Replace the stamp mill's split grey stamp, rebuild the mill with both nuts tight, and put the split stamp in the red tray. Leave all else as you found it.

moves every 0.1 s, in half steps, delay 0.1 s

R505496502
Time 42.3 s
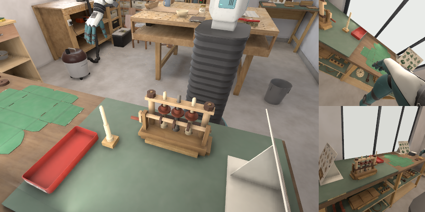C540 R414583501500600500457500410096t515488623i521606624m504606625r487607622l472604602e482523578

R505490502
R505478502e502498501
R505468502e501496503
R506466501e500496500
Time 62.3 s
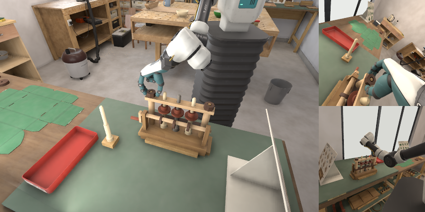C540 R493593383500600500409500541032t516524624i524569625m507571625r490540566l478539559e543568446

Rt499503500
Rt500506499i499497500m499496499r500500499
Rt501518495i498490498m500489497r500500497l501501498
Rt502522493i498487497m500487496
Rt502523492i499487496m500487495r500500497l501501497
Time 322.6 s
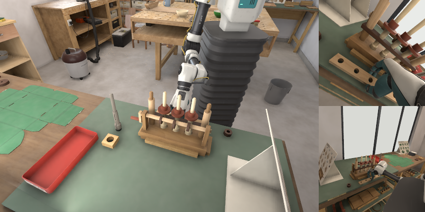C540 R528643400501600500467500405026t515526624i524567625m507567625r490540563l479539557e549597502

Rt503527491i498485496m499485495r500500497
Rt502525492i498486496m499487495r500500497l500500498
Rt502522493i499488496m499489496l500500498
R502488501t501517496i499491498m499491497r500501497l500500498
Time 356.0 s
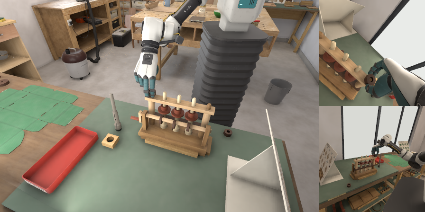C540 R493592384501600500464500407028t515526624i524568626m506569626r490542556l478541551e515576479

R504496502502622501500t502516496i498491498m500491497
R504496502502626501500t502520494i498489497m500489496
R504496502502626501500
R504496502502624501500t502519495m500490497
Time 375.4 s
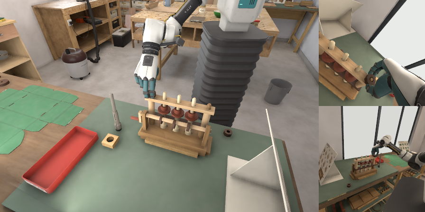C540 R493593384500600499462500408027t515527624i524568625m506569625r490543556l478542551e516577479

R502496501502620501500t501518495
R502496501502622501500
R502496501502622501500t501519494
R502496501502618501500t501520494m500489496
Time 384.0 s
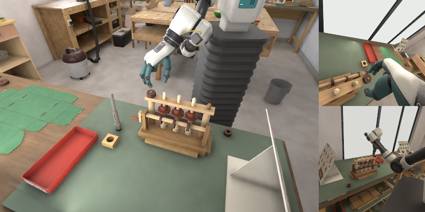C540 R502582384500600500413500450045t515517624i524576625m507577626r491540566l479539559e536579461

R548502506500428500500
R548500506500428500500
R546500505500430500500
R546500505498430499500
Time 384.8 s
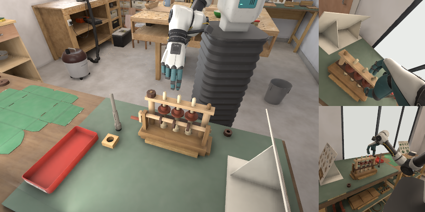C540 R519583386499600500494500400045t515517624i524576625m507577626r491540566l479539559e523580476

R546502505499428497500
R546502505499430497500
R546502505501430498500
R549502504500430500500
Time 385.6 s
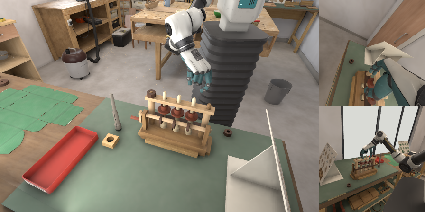C540 R541590386500600500577500436045t515517624i524576625m507577626r491540566l479539559e527579469

R587578486500482500500
R583584484
R582586483
R580584482
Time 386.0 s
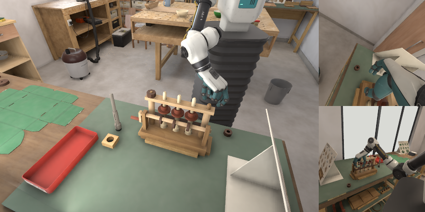C540 R557607383500600501582500442045t515517624i524576625m507577626r491540566l479539559e548586467

R580584482
R580584482
R574580484
R563574486
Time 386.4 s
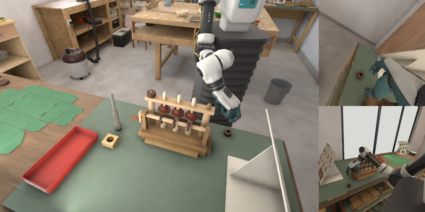C540 R573624379500600501581500442045t515517624i524576625m507577626r491540566l479539559e564588467

R541560492
R521546496
R508528501
hold
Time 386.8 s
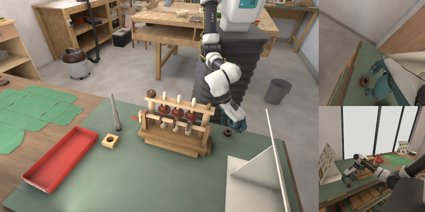C540 R578635378500600501581500442045t515517624i524576625m507577626r491540566l479539559e568588467

hold
hold
hold
R501514503
R500528504
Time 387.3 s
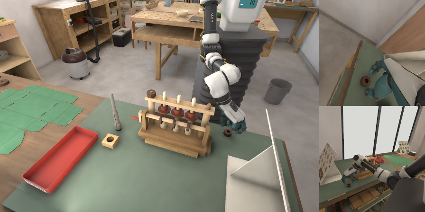C540 R578636378500600500581500442045t515517624i524576625m507577626r491540566l479539559e568588467

R500536504
R501530503t500505500i500494500m500494500
R502518501i500490500
Rt500505500i500495500m500494500
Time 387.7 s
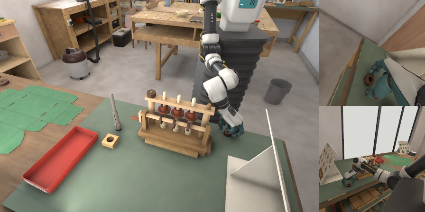C540 R578642378500600500581500442040t515519624i524574625m507575626r491540566l479539559e568588467

Rt500504500i500495500m500494500
Rt500504500
Rt500504500
Rt500503499m500498499
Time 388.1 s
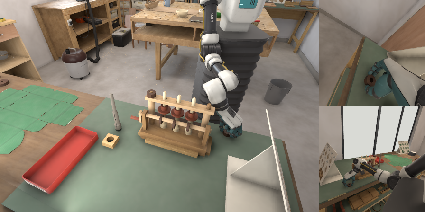C540 R578643378500600500581500442030t515523625i524568625m507568626r491540566l479539559e568588467

Rt501508498i499497499m500496498r499500498l500500499
Rt501513497i499494498m499493497r500500497l500500497
Rt501514497l501500497
Ri499493499m500492498r500500497
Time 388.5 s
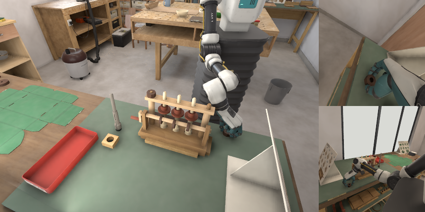C540 R578643378500600500581500442028t515525624i524567625m506568625r490540564l479539558e568588467

Ri499494499r500500497l501501497
hold
Rr500500497
Rr500500497l500500498
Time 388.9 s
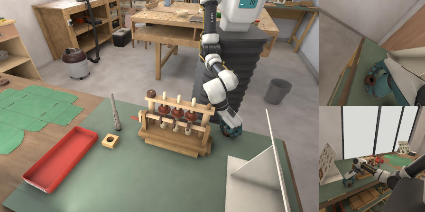C540 R578643378500600500581500442027t515525624i524566625m507567626r491540560l479540554e568588467

hold
hold
Rt500512497m499493497r499501498l500501499
hold
Ri499495499l500501499
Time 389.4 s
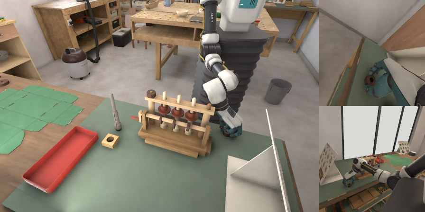C540 R578643378500600500581500442027t515525624i524566625m506567625r490541558l479540552e568588467

Rt500513497r500501499l500501499
Rt500514497
Rr500502499
Ri499494498
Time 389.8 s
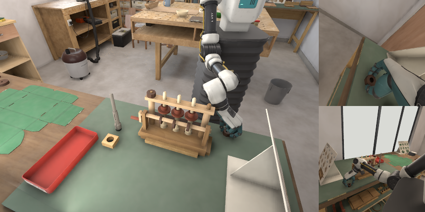C540 R578643378500600500581500442027t515525624i523566625m506567625r490542556l478542551e568588467

R502488501
R502470501
R499444502
R494422499500498500500
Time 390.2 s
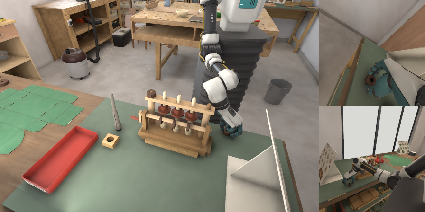C540 R578639378500600500581500442027t515525624i523566625m506567625r490543556l478542551e568588467

R483406495500494500500
R468398488500490500500
R456396485500488500500
R447392481500488500500
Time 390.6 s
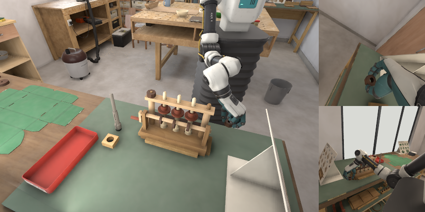C540 R573621376500600500584500446027t515525624i523566625m506567625r490543556l478542551e563586462

R447392481500488500500
R447392481500486500500
R449394482502486501500
R451396483502488501500
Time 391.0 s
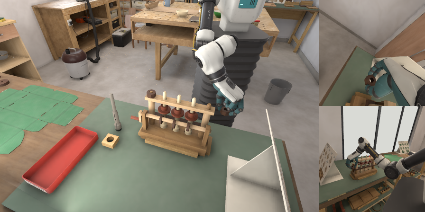C540 R561598371500600499589500455027t515525624i523566625m506567625r490543556l478542551e552577452

R451406483500488500500
R449426482500486500500
R447452481500486500500
R451478483500488500500
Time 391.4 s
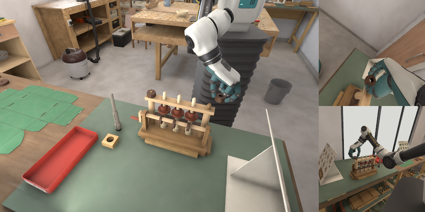C540 R552584368500600500592500462027t515525624i523566625m506567625r490543556l478542551e544565444

R460500487500490500500
R479518493
R492520499
hold
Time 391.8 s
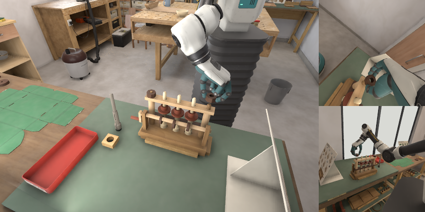C540 R545585365500600500594500467027t515525624i523566625m506567625r490543556l478542551e542562442

hold
hold
hold
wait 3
R505502504500498500500
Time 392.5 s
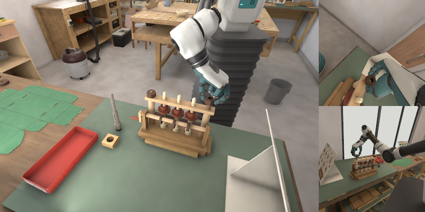C540 R544586365500600500594500467027t515525624i523566625m506567625r490543556l478542551e541562442

R507506505
R507512505
R505512504
R503514503
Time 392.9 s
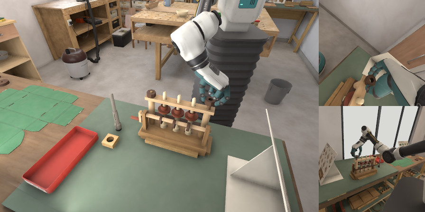C540 R545589366500600500595500468027t515525624i523566625m506567625r490543556l478542551e542563443

R502512501
R502506501
hold
hold
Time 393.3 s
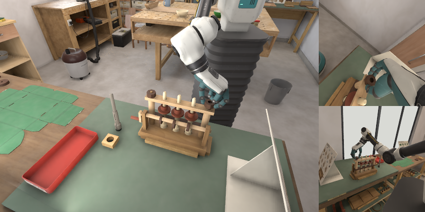C540 R545591366500600500595500468027t515525624i523566625m506567625r490543556l478542551e542564443

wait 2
R502496501500534500500t499515496
R504496502500570500500
R504498502500600500500m500493498
R504498500500614500500
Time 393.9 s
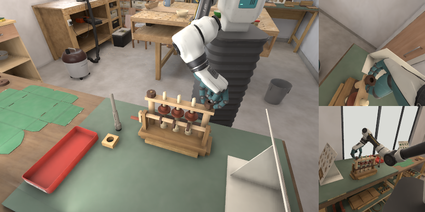C540 R545591366500600501581500441027t514525624i524566625m506568625r490543556l478542551e543572450

R503496499498620499500m500492498
R503496499497618501500
R503498499499616502500
R501498498502618501500
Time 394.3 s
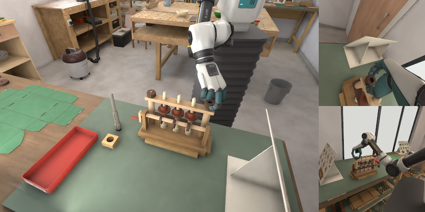C540 R546591365501600500514500401027t513525624i524566625m506568626r490543556l478542551e557581457

R501498498502622501500t502514497
R500498500501624503500
R500498500501624503500
R500498500501624503500
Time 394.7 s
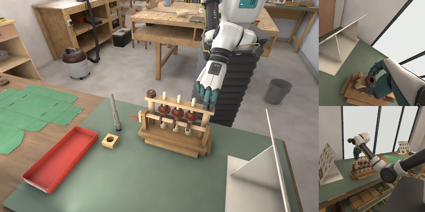C540 R545591365501600500435500424027t513525624i523566625m506568626r490543556l478542551e574578453

R499498502502622501500t502513497i499495499m500493498
R499498502502622501500m500494498
R499498502502614501500t503513497i500496499
R501496503502602501500
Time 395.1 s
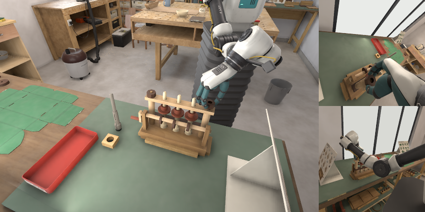C540 R545591365500600499400500497027t513525624i523565625m506568626r490543556l478542551e577564441

R500496504502578501500t502507499i500498500m500496499
R500496504503544499500t501500500i499500500m500499500
R501496503t500498500i499502500m500502500
R503496503501500498500t500496500i500504500m500504500
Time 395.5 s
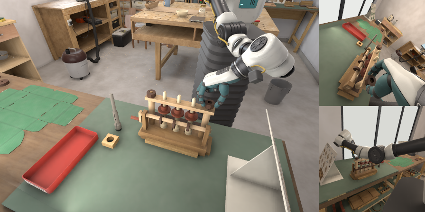C540 R544591365500600500409500541029t512523624i524566625m506568626r490543556l478542551e575553434

R505498504500480500500t501494500i500508500m500508500r500499502l500499501
R507498505500450500500t502494500i500508500r500500504l500499503
R509498504500422500500t502497500m500503499r500499504l500499503
R507496505500400500500t501500500i500502500r500498506l501498506
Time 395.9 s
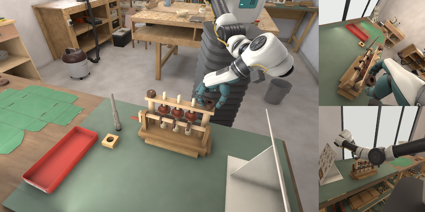C540 R545591365500600500402500520043t514518624i523574625m506576626r490542559l478541553e577563440

R504496506500388500500t501501500r500498505l500500503
R502496505500380500500r500499505l500500503
R500496504499376502500r500500502l500500502
R500496504499374502500r500500502
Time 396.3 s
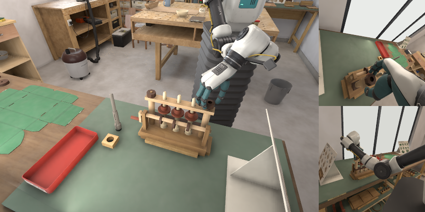C540 R546591365501600501416501445042t515518624i523575625m506575625r490540565l478540557e575577452

R500496504497376501500
R501496503498376499500l501500501
R501496503500376500500
R501496503500378500500
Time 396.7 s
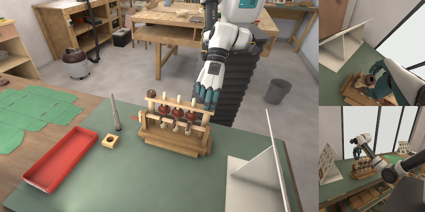C540 R545591366499600500497500400042t515518624i523575625m506575625r490540566l479539559e559582457

R501496503501380498500
R501496503501380498500
R499494502501382498500t500505500i500496500m500496500
R499494502501394498500
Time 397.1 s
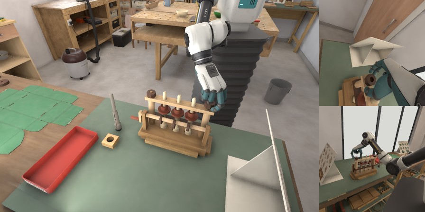C540 R545591366499600500564501423042t515518624i523575625m506575625r490540566l479539559e543573452

R499494502501414498500i500496500m500496500
R501494503501446498500t500504500i500496500m500496500
R503494503501478498500t500504500i500496500m500496500
Ri500501500m500496500
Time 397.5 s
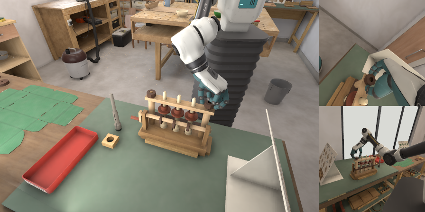C540 R545591365500600500593500464032t515524624i524570625m506570625r490540566l479539559e542565444

R500496504500508500500t500505499i500498500m500498500
R501496503500536500500t502517495i499492498m500493497r500500497l500500498
R501498503500570500500t503525492i499487497m500488495
R503498503500598500500t502519494i499490497m499490496r500500497l501500497
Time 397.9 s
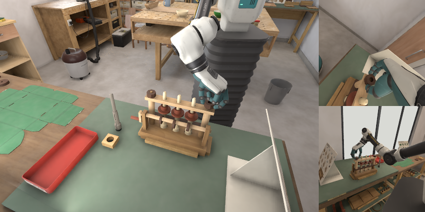C540 R545591366500600500587500450028t515526624i524569625m506569625r490540565l479539558e542570449

R505496502500612500500t502520494i498489497m499489496r500500497
R505496502500618500500t502523493i498488497m499487496r500500497l501501498
R504496502500616500500t503527490i498486496m500486494r500500497l500500498
R504496500499616502500t503528490m500485494r500500497l500500498
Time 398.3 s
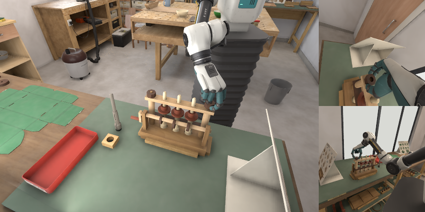C540 R545591366501600500518500402027t515527624i524568625m506569625r490540561l479540555e553581457

R504498500499616502500t503526491m500486495l500500498
R504496500501620503500t503525491i498488496m499487495r500501497l500501498
R504496500502624501500t503523492i498489497m499488495l500501498
R504498500502624501500t502522493i498490497m500489496
